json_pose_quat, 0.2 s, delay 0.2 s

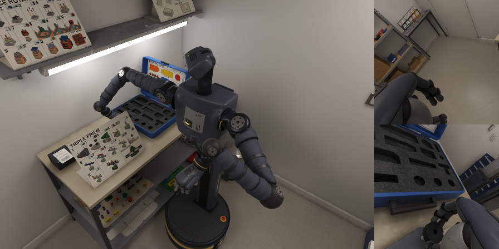R 148 -639 72, 0 1 -100, -73 69 1, 32, tips 15 25 124, 24 71 125, 6 72 125, -10 43 56, -22 42 51. L 436 201 385, 0 0 -100, -94 34 0, 21, tips 15 -29 125, 24 -65 125, 7 -65 125, -10 -41 66, -21 -39 60. Base. Camera 880 552 1192, -61 -47 -64, -63 78 2
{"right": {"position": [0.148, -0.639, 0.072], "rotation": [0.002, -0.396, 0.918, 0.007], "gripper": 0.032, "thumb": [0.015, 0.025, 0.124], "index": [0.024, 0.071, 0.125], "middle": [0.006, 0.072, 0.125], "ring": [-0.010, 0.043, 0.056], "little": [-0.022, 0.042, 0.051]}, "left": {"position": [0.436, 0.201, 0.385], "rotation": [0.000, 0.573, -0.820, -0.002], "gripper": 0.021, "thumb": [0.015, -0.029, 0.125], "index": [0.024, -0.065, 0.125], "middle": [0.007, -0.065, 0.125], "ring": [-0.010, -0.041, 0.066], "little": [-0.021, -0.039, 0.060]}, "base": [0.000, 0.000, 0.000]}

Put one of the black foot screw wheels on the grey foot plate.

{"right": {"position": [0.149, -0.639, 0.041], "rotation": [0.001, -0.396, 0.918, 0.007], "gripper": 0.017, "thumb": [0.016, 0.048, 0.117], "index": [0.022, 0.059, 0.122], "middle": [0.006, 0.061, 0.122], "ring": [-0.011, 0.042, 0.056], "little": [-0.021, 0.042, 0.051]}, "left": {"position": [0.437, 0.202, 0.385], "gripper": 0.022, "thumb": [0.015, -0.028, 0.125], "index": [0.024, -0.066, 0.126], "little": [-0.022, -0.039, 0.059]}}
